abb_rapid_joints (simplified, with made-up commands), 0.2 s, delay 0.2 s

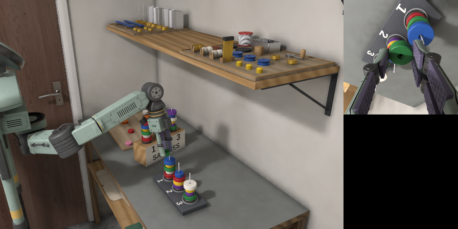R joints 79 108 -73 78 -85 104 -125, 692 -369 181, 11 -16 -98, 79 61 -1, 34. Torso joints 575. Base. Camera 206 -1404 822, 41 82 -39, 89 -45 -2
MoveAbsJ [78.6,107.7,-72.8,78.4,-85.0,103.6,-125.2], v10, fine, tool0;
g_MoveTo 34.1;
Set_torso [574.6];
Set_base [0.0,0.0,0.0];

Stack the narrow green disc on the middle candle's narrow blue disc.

MoveAbsJ [72.7,107.9,-76.4,62.3,-88.9,101.6,-136.4], v400, fine, tool0;
g_MoveTo 0.5;
